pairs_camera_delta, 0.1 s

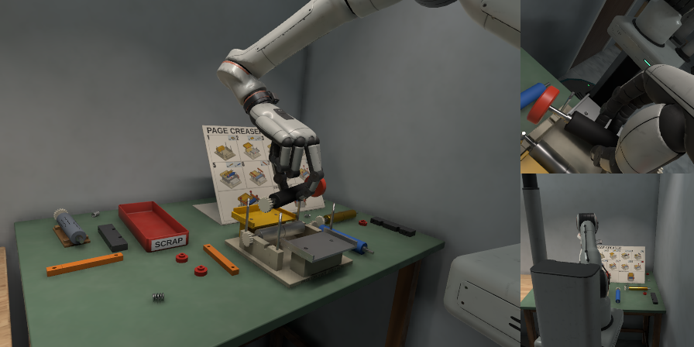R 74 36 722, 1 98 20, 79 12 -61, 25, tips 21 45 176, 34 91 178, 9 92 177, -15 61 80, -32 60 72. Base. Camera 335, 8 -98 -20

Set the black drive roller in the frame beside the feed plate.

position x=+9 y=+28 z=+2 rotation rx=-4.9 ry=+7.3 rz=-0.4 grip=-15 thumb thumb_x=+5 thumb_y=+36 thumb_z=-14 index index_x=-3 index_y=-19 index_z=-6 middle middle_x=-2 middle_y=-18 middle_z=-8 ring ring_x=+0 ring_y=+0 ring_z=+0 little little_x=+1 little_y=+0 little_z=+0 | base forward=+0 left=+0 turn_left=+0.0
